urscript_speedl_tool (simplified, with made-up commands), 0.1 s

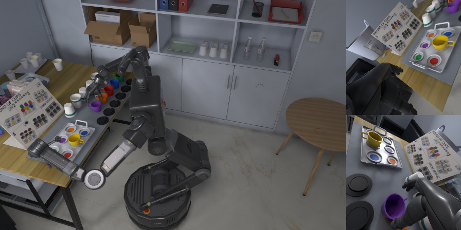R -581 1238 1574, 0 100 0, -84 0 -54, 89, tips 15 -5 125, 24 99 125, 6 99 125, -10 40 66, -21 39 60. L -702 1159 954, 0 100 0, 68 0 -73, 96, tips 15 12 123, 21 -106 124, 4 -106 125, -13 -107 122, -28 -104 102. Base. Camera 2094, -1 66 75, 100 1 0

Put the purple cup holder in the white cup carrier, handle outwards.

right: speedl(in_tool([0.003, -0.003, 0.062, 0.02, -0.07, -0.26]), a=5)
right: rq_move(19)
right: set_thumb([0.000, 0.000, 0.000])
right: set_index([0.000, 0.000, 0.000])
right: set_middle([0.000, 0.000, 0.000])
right: set_ring([0.000, 0.000, 0.000])
right: set_little([0.000, 0.000, 0.000])
left: speedl(in_tool([0.000, 0.000, 0.000, 0.00, 0.00, 0.00]), a=5)
left: rq_move(0)
left: set_thumb([0.000, 0.000, 0.000])
left: set_index([0.000, 0.000, 0.000])
left: set_middle([0.000, 0.000, 0.000])
left: set_ring([0.000, 0.000, 0.000])
left: set_little([0.000, 0.000, 0.000])
set_base([0.000, 0.000, 0.00])
